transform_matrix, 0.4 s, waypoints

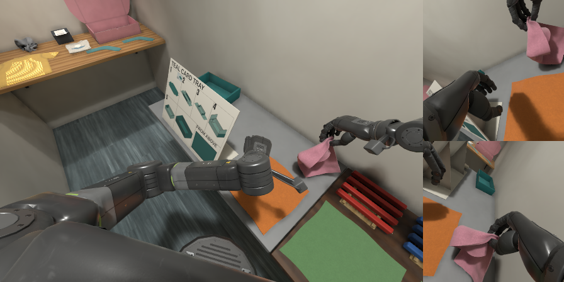R 502 -277 983, 11 8 -99, 79 60 14, 3, tips 15 41 123, 24 59 125, 4 60 125, -13 54 122, -28 55 110. L 402 -55 953, 28 4 -96, -95 15 -27, 40, tips 15 -19 124, 21 -74 125, 4 -75 125, -13 -75 121, -27 -76 109. Base. Head 14 52. Camera 67 16 1443, 59 15 -79, 24 -97 0
right matrix: -0.606 0.787 0.114 0.502 0.795 0.600 0.085 -0.277 -0.002 0.142 -0.990 0.983; gripper: 0.003; thumb: 0.015 0.041 0.123; index: 0.024 0.059 0.125; middle: 0.004 0.060 0.125; ring: -0.013 0.054 0.122; little: -0.028 0.055 0.110
left matrix: -0.135 -0.950 0.281 0.402 -0.987 0.154 0.044 -0.055 -0.085 -0.271 -0.959 0.953; gripper: 0.040; thumb: 0.015 -0.019 0.124; index: 0.021 -0.074 0.125; middle: 0.004 -0.075 0.125; ring: -0.013 -0.075 0.121; little: -0.027 -0.076 0.109
base: 0.000 0.000 0.000
head: 0.245 0.909

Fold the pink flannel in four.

right matrix: -0.620 0.777 0.106 0.509 0.784 0.615 0.077 -0.267 -0.005 0.131 -0.991 0.978; gripper: 0.000; thumb: 0.019 0.070 0.108; index: 0.020 0.040 0.117; middle: 0.004 0.049 0.121
left matrix: -0.136 -0.950 0.281 0.402 -0.987 0.154 0.045 -0.055 -0.086 -0.271 -0.959 0.953; thumb: 0.015 -0.020 0.124; middle: 0.004 -0.074 0.125; little: -0.027 -0.077 0.109
